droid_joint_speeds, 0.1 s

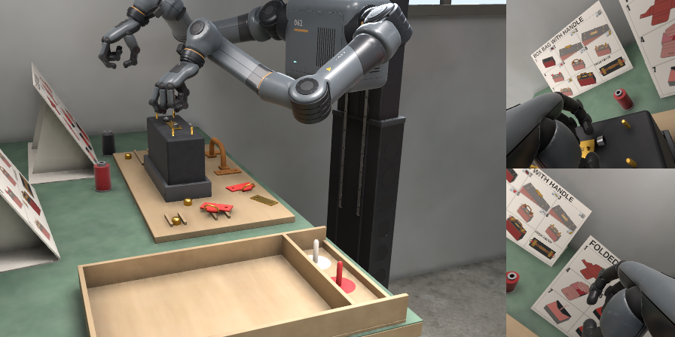R joints 38 67 -23 120 50 -92 59, 586 -287 285, 0 0 -100, 97 -25 0, 9, tips 17 29 107, 25 64 109, 6 44 75, -13 40 67. L joints 57 12 -58 101 19 -109 84, 536 -91 189, 0 1 -100, -98 -20 0, 11, tips 17 -27 108, 26 -65 109, 6 -44 75, -13 -40 67. Torso joints 696. Base. Camera 1210 1171 519, -57 -76 -32, -80 59 1

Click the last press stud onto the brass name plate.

[-0.02, 0.01, 0.02, 0.00, 0.01, 0.02, -0.01, 0.91, 0.000, 0.000, 0.000, 0.000, 0.000, 0.000, 0.000, 0.000, 0.000, 0.000, 0.000, 0.000, 0.01, -0.01, -0.03, -0.01, -0.01, 0.01, 0.04, 0.88, 0.000, 0.000, 0.000, 0.000, 0.000, 0.000, 0.000, 0.000, 0.000, 0.000, 0.000, 0.000, 0.003, 0.000, 0.000, 0.00]
